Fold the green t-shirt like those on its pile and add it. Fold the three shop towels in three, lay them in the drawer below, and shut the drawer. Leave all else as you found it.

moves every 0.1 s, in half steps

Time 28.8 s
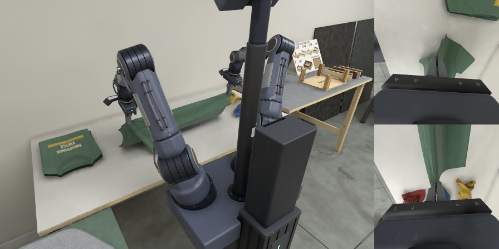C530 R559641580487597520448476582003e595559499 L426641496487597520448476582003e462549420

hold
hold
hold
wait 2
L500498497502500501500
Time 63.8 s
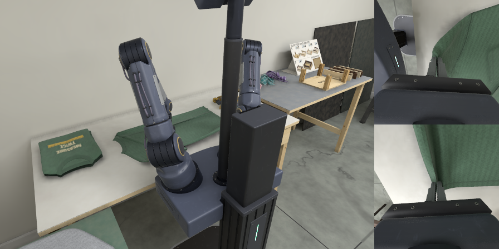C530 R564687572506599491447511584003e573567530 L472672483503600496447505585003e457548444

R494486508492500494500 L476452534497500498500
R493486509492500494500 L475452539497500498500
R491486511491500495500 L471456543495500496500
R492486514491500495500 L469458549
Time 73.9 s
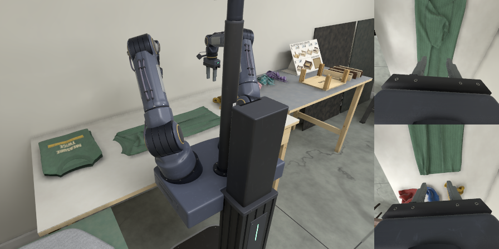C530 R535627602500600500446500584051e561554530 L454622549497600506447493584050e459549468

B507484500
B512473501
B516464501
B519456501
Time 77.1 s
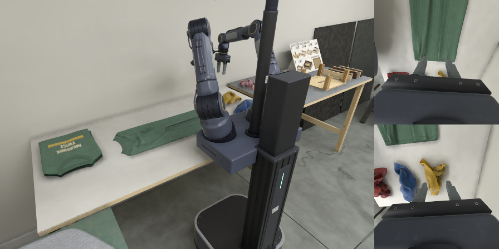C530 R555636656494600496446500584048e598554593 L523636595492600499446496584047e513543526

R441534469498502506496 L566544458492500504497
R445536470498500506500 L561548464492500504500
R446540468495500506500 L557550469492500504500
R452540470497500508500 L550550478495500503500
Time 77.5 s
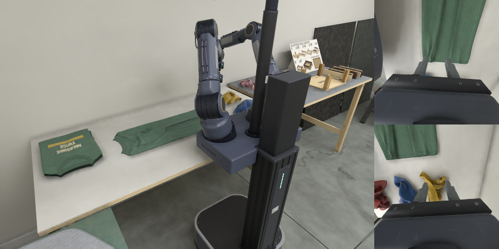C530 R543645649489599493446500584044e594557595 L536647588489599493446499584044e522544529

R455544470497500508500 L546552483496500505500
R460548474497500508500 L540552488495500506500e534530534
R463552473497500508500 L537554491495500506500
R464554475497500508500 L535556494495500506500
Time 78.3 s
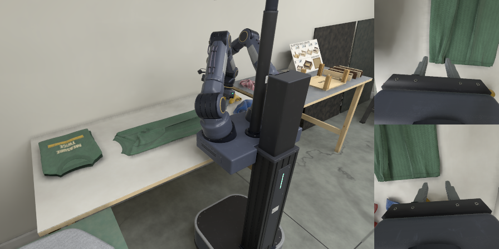C530 R529669639479597486446500584044e587566601 L552671586478597486446500584044e539559542

R482552481498500506500 L518546499499500504500
R485550483498500506500 L517542501499500504497
R488546483498500506500 L514540501496500505500
R491540485498500503500 L509536502
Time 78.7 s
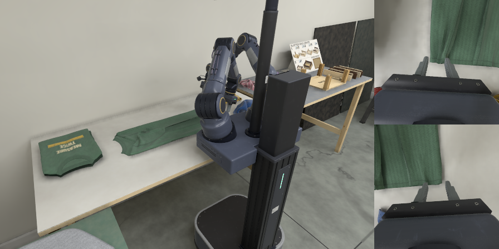C530 R526680636475596484446500584044e586573604 L555681587475595484446500584041e545567547

R493534489498500503500 L507530501498500503500
R495520494 L506516499
hold
hold
hold
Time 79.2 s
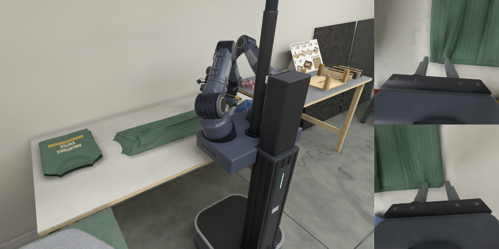C530 R525684635474595483446500584044e585576606 L556684587474595483446500584041e548571549

R498512496 L498512496
R497526498 L497526495
R497532498 L495532494e497520513
R497528500 L497528495
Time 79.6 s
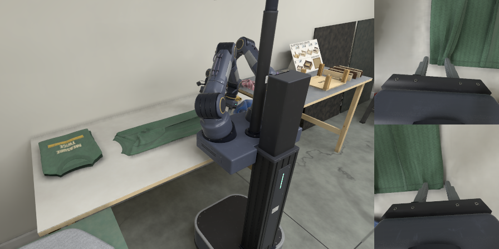C530 R525688635474595483446500584044e584579607 L556688586474595483446500584041e548573550

R498524499 L498524493
R498518496 L499520494
R498512496 L498512496
R498508499 L498510496
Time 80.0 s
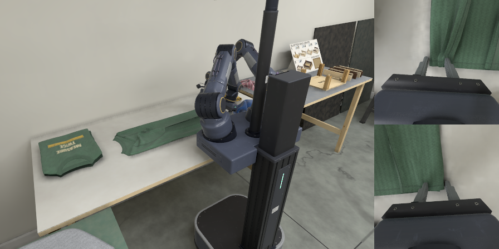C530 R524692635474595483446500584044e583582608 L556692586474595484446500584041e548576551

hold
R500508497500500500493 L498510496500500500494
hold
hold
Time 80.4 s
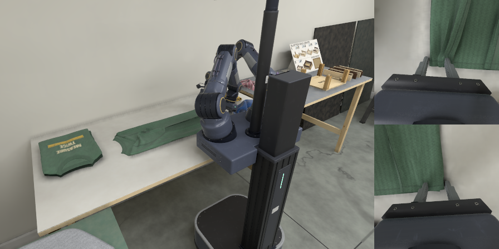C530 R524692635474595483446501584039e583583608 L556692586473595485446498584041e549576551

R498506499
hold
hold
R500506497502500501493 L499508492497500498494
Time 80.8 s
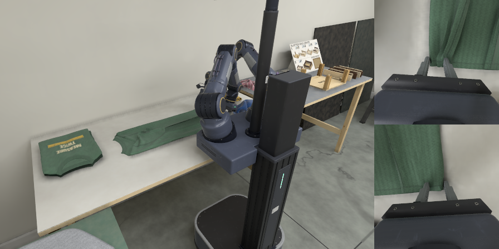C530 R524692635474595482446501584038e583583608 L555692586473595485446498584036e549576551

R501506496 L498510493
R501506496503500500496 L499510494497500498495
R502508494 L498508496
R502508494502500501494 L497510495496500499495
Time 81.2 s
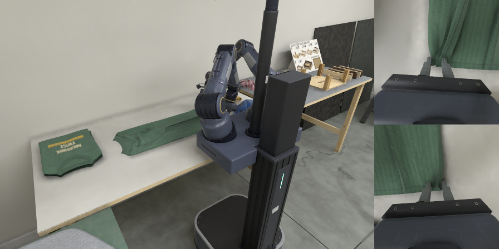C530 R524692634475595483446501584027e583582608 L555692587473595485446498584025e549576551

R502506494 L498510496
R501508496502502501496 L498510496497500498495
R502508494
R502508494503500500494 L497510495498500499495
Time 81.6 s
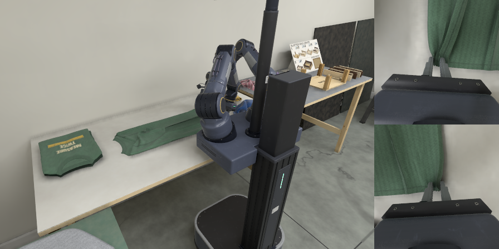C530 R525692634474595483447500585018e584582608 L555692588474595484446499584016e548576552

R503508492
R502508494500500500496 L498510496497500500497
R502508494500500500500e494502498 L497510498
R502508494500500500497 L497510498498500499497
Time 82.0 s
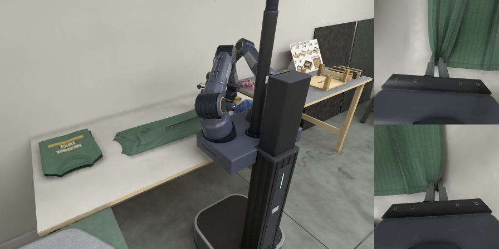C530 R525692633474595483447500585009e583581608 L554692588473595484446499584009e548577552

R503508492
R503508492 L497510498
R503508492
R505508491 L496510499
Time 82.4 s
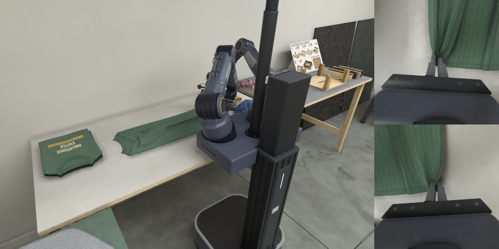C530 R526692632473595484447500585005e583580607 L554692589474595484446499584006e548577552

R505508491501500498490 L494510501
R505508491
hold
hold
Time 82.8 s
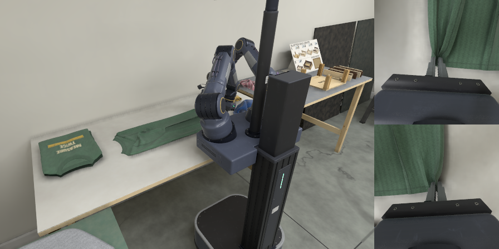C530 R526692632473595484447499585004e583580607 L554692589474595484446500584006e547577552

hold
R502494494 L495496496
R501482493500500497500 L495484496501500498500
R497468495501500496500 L495472496502500497490
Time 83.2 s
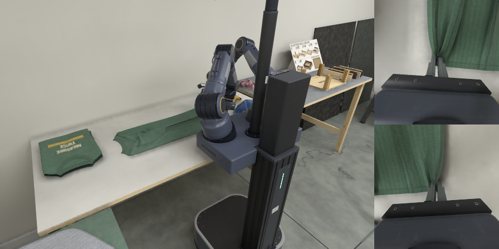C530 R526690631475595484447500585004e584578606 L553690589475595484446500584006e547576552

R495458494502498497500 L495460494504500495500
R493454492504500495500 L493454492
R492452491502500494500 L492452491501500496500
R489448491502500494500 L489446491502500494500
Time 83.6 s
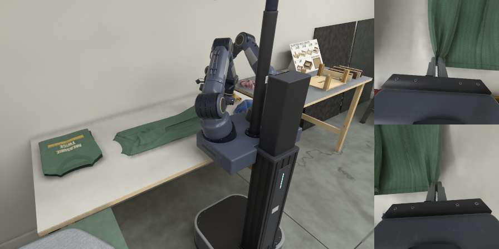C530 R525680630478597486446500584004e582571602 L552680588478597486446500584005e543567548

R486446492504500495500 L487444490504500495500e468456480
R484440488504500495500 L484442488504500495500
R483436486503500492500 L480438487504500495500
R478436483503500492500 L475436483503500492500
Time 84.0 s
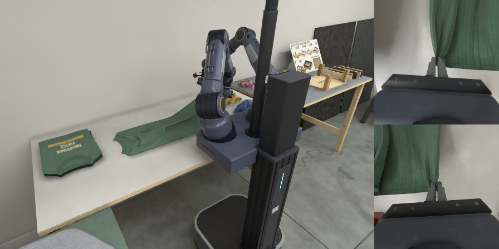C530 R521667628482598489446500584004e581563596 L548667585482598489446500584005e536557542

R471434482505500494500 L472434481503500492500
R468436480505500494500 L470436479503500492500
R467436477505500491500 L467438477505500494500
R467444477505500491500 L464444477505500494500
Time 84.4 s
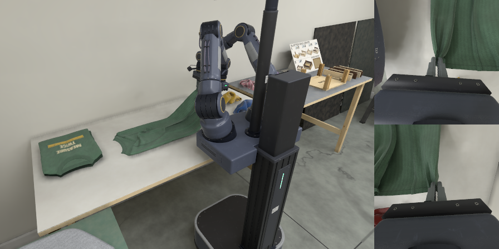C530 R514653624488599492446500584004e577557589 L541654581487599492446500584005e527546531

R467448477503500492500 L464448477505500494500
R466454479505500494500 L467454477503500492500
R466460479506500492500 L467458477505500491500
R466462476505500491500 L466462479505500491500
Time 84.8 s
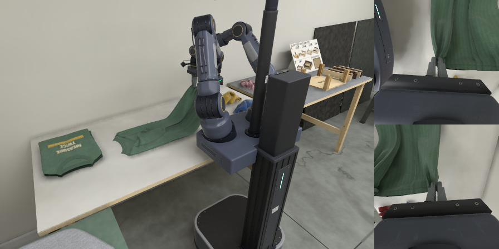C530 R507644619493600496446500584004e572555583 L534644576494600496446500584005e518539520

R467466477505500491500 L467466477505500494500
R470472479505500494500 L469472478504500495500
R472474481504500495500 L472474481504500495500
R474478482504500495500 L475478483502500494500
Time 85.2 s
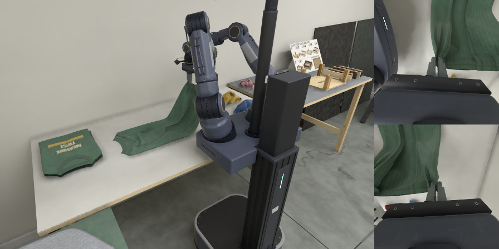C530 R501638615498600499447500584004e567555578 L528638573498600499446500584005e511535511

R478484483 L478484486501500496500
R487490490501500498500 L487490490501500498500
hold
hold
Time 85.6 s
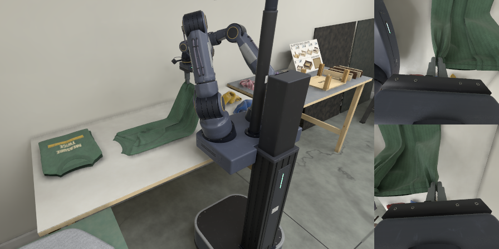C530 R497636613500600500446500584004e564555577 L525636570500600500447500585005e508534507

hold
hold
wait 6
B500504500
B500513500
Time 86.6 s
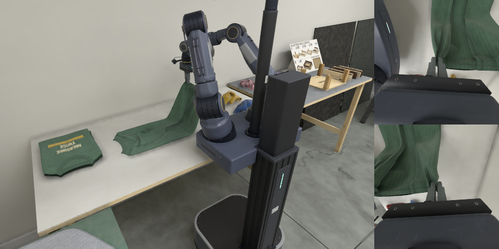C530 R497636613499600500446500584004e564555576 L525636570500600500447500585005e508534507

B500523500
B500534500
B500543500
B500550499
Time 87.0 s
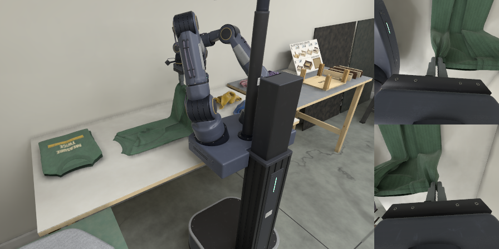C530 R486636606500600500446500584004e552555569 L513636563500600500447500585005e496534499

B500557499
B500562500
B500566500
B500567500
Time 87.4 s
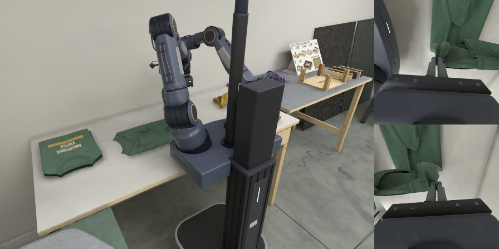C530 R463636592500600500446500584004e529555555 L490636549500600500447500585005e474534485

B500566500
B500564500
B500561500
B500557499
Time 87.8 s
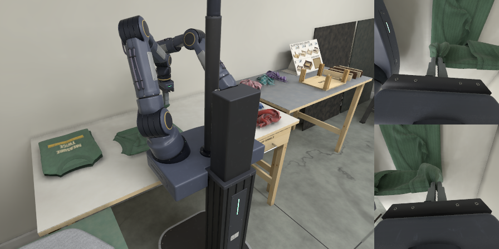C530 R439636577500600500447500584004e506555540 L466636534500600500447500585005e450534470

B500549500
B500541500
B500531500
B500521500
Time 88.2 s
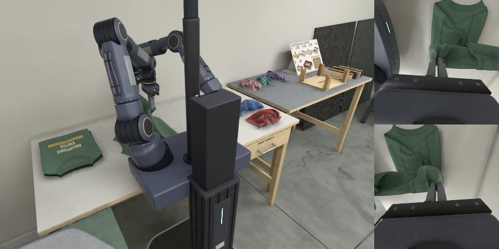C530 R423636567500600500447500585004e490555530 L450636524500600500447500585005e434534461

B500511500
hold
hold
hold
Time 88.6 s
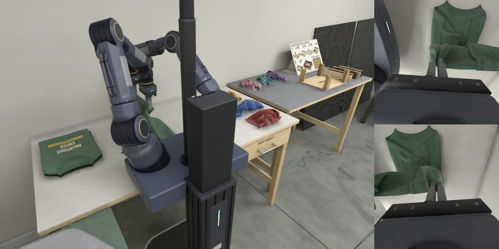C530 R422636566500600500447500585004e488555529 L449636523500600500447500585005e432534459

hold
hold
R501498498
hold
hold
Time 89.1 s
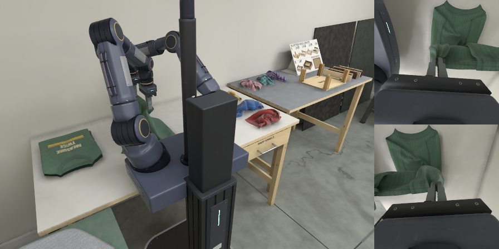C530 R421636566500600500447500585004e488555529 L449636523500600500447500585005e432534459

hold
R495508494 L495508494
R486518489501500498500 L487518487501500498500
R478526486502500497500 L482526484502500497500
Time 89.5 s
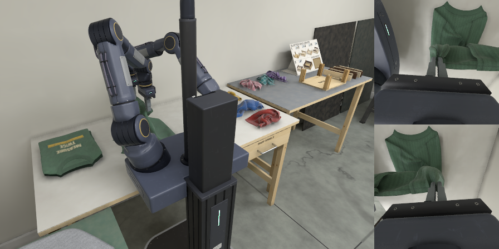C530 R419639564501600501447500584004e486556529 L447639521501600500447500585005e431534459

R477530484502500497500 L478528483502500497500
R475534483502500497500 L476532482502500497500
R475536483502500497500 L476538479504498495500
R474540482504500495500 L474542478504500495500
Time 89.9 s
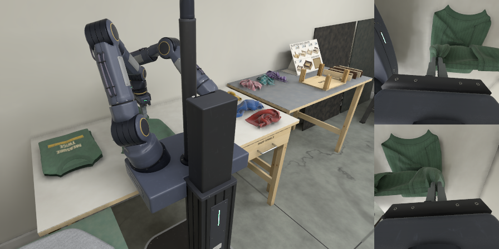C530 R414647561503600503447500585004e479561527 L441647517504600503446500584005e428535459

R472544481504500495500 L474544478504500495500
R470550479504500495500 L472548478
R469552481504500495500 L472552478504500495500
R469554481502500497500 L473554476502500494500
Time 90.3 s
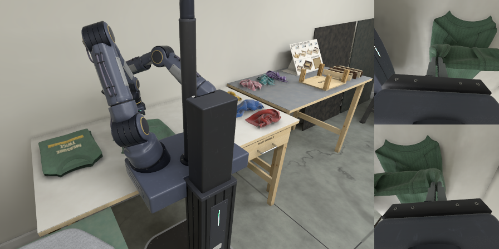C530 R407658557507600505447500585004e471570525 L435658512507600505447500585005e424537462

R469556481502498497500 L473556476502498494500
R471556482504498495500 L472556478504500495500
R471560482504500495500 L473558476504500495500
R474556482504500495500 L476556479504500495500
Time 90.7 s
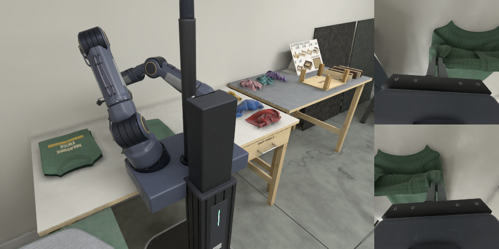C530 R400671553511599508446500584004e463582523 L429671508511599507446500584005e417542467

R477554484502500497500 L479556481504500495500
R481548488502500497500 L484548485
R487544490 L489542489501500498500
R492536491501500498500 L492536491501500498500
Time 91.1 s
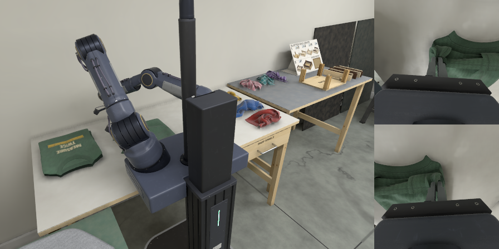C530 R396682550514599509446500584004e457594520 L425682505514599509446500584005e410549474

R492532494 L493532492
R495528494 L496528492501500498500
R498522496500500500500 L498522496
R500512497 L500512497
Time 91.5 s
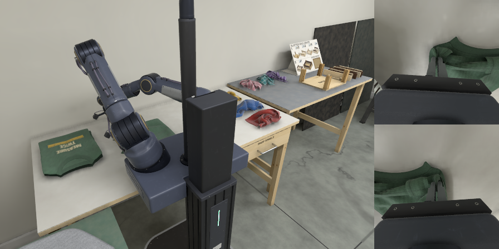C530 R394688549514599509446500584004e455601519 L423687503515598509446500584005e406554478

hold
hold
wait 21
R503500500499500502510 L501502498499500502510
R503502500498500503513 L501504498498500503512
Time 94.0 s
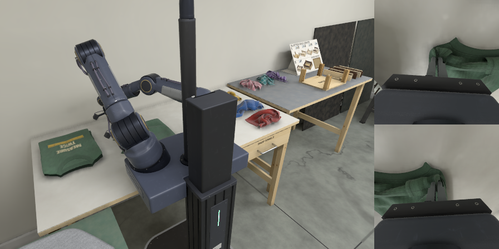C530 R394688549514599509446500584004e455601519 L423688503514599509446500584005e407554478

R503504500498500503500 L503504500
R501504498498500506518 L501504498499500504518
R500502497498500506500 L500502497499500504500
R500500497497500508500 L500500497498500506500
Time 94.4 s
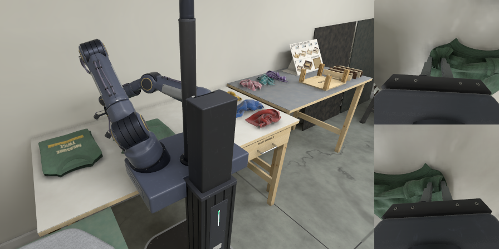C530 R394689549510599507446500584022e456600520 L423688503512599508446500584023e409554480

R497500495494500508500 L494500495495500506500
R491498493494500511500 L491500493494500508500
R484500488494500511500 L486502489495500509500
R481500485494500511503 L481500485495500509503
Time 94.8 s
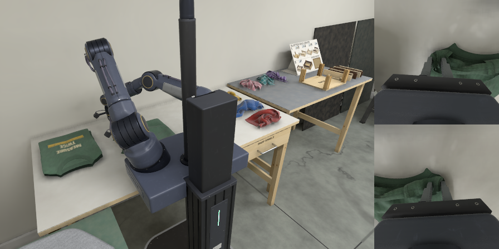C530 R391689547503600502446500584022e457598522 L420689501506600504446500584023e414554483

R478500486494500511500 L477500484495500509500
R477498484494500511504 L475500483495500509500
R476500482493500509500 L478500483494500508500
R478500483493500509500 L478500483494500508500
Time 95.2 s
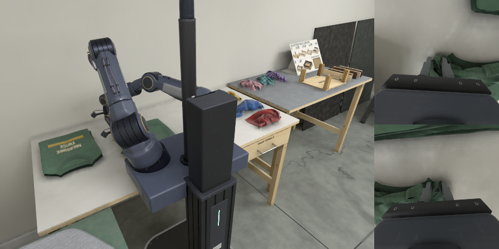C530 R385689544496600497446500584026e457600522 L415689498500600500446500584026e417553484

R478498486494500511500 L478500486495500509500
R481496488494500511503 L481498488495500509503
R487496490494500511500 L486496489497500508500
R492492491495500509500 L489492491497500508500
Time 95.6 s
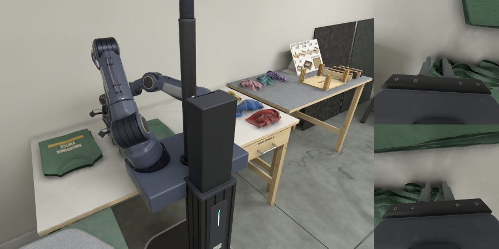C530 R382689541488599493446500584029e457600523 L411689495494600497446500584029e420553486

R492480491497500508500 L493482492495500506500e510488490
R491470493498500506504 L495472494496500505504e508480481
R493462492496500505500 L494462495498500506500e511474473
R497458495496500505500 L495458494496500505500e515472471
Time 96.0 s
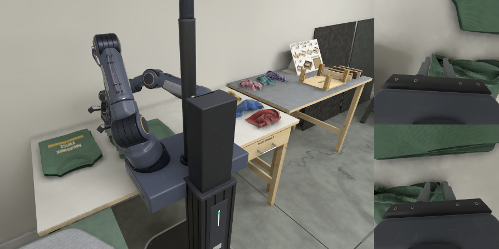C530 R379683540485598490446500584033e458596524 L409683494491599494446500584033e423549482

R500460497 L498460496498500503500e512474469
R503462500499502502503 L503462500499502502503e506476467
R507464501501506498500 L506464502500506500500
R513464505502508494500 L511466506501508498500
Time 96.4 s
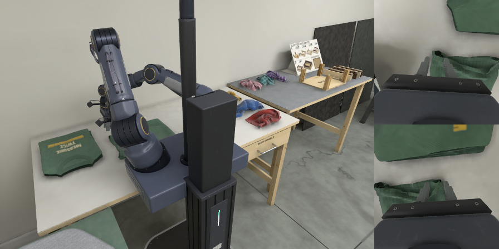C530 R380674540484598491449500586036e460591524 L409674494490599494449500586036e425543474

R518466509502508494500 L517466508502508497500
R523466516504508495503 L521466512501508496503
R529466518502508494500 L529466515501508496500
R534464519502508494500 L532466517502508497500
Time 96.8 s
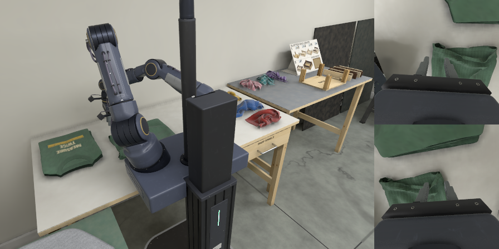C530 R385667544488599493454501589039e462585524 L414667497492600496454500589039e426539467

R540464524502508494500 L537466521502508497500
R543464526503508492500 L542466525501508496503
R549464531503508492500 L547464527501508496500
R554466532502508494504 L551464529502508497500
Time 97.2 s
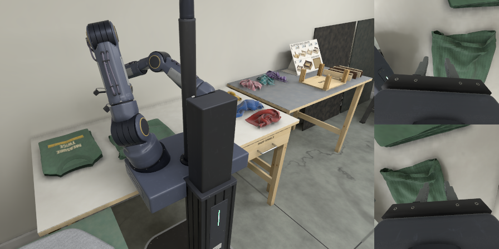C530 R394660550493600496460501591039e467576526 L423660503495600497460500592042e428536462

R559464536502508494500 L557464531502508497500
R560464537502508494505 L560466534501508496503
R563464539504508495500 L561466535501508496500
R569464541505508494503 L564464538502508494500
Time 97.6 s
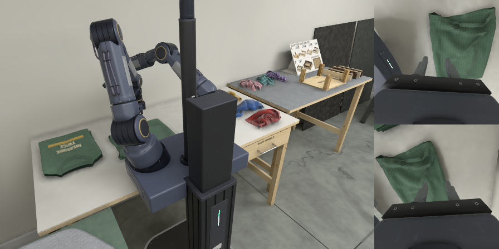C530 R407652559496600499465500594046e475567529 L435652511498600499466500594045e432535460

R572464544503508492500 L569464541504508495500
R569466541502508494500 L566468539502508497500
R545478527 L544480524
hold
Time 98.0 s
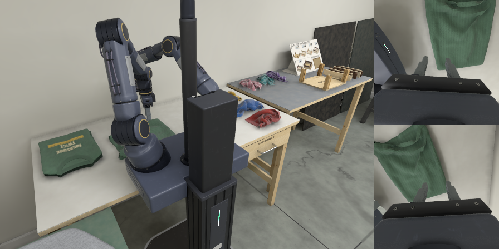C530 R419647567499600500470500595046e483561531 L447647518499600500470500595045e436534462

R500498497
hold
R503498500500502500500 L501498498500502500500
R509502505500508500500 L510502503500508500500
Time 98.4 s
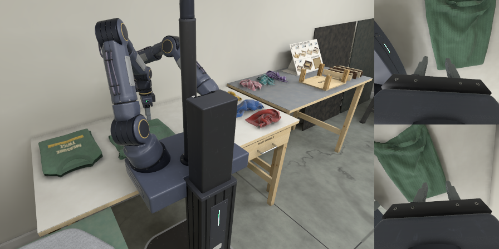C530 R419647567500600500471500596046e483561531 L446647518500600500471500596045e436535462

R517506511500514500500 L519506508500514500500
R521508512500518500500 L523508510500516500500
R525510514500520500500 L526510512500520500500
R526512515500522500500e502500501 L529512512500522500500
